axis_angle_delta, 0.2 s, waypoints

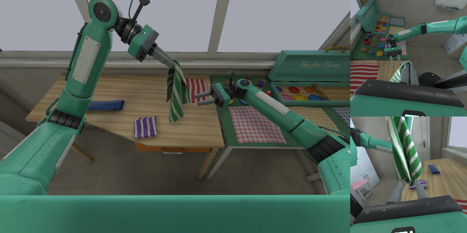R 578 -110 942, -23 97 -9, 97 23 0, 35. L 542 13 1147, -17 -80 -58, -98 20 0, 2. Base. Head 0 52. Camera 131 -1 1396, 61 0 -79, 0 -100 0

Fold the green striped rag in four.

right position: -0.3 0.4 0.0; rotation: 0.09 0.57 -0.82 0.1; gripper: 3.2
left position: 0.0 0.0 0.0; gripper: 0.2
base: 0.0 0.0 0.0
